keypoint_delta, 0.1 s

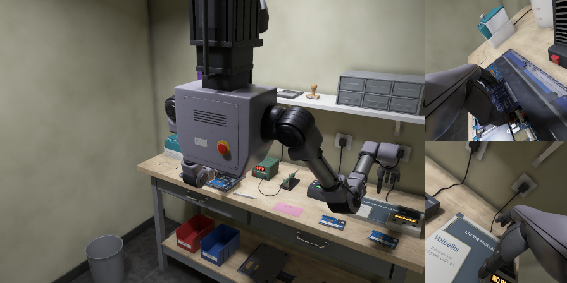R 726 718 1273, 0 100 0, 58 0 81, 96, tips 15 -12 123, 26 105 124, 5 106 125, -16 106 122, -40 102 103. L -24 828 1638, -1 100 0, 80 1 -60, 63, tips 15 -7 125, 24 -85 125, 5 -85 126, -14 -85 121, -35 -79 109. Base. Camera 858, -1 37 93, 100 2 0

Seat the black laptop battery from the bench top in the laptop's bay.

R500500500 L499501499490500507509500492t499501500l500500500 B500500500
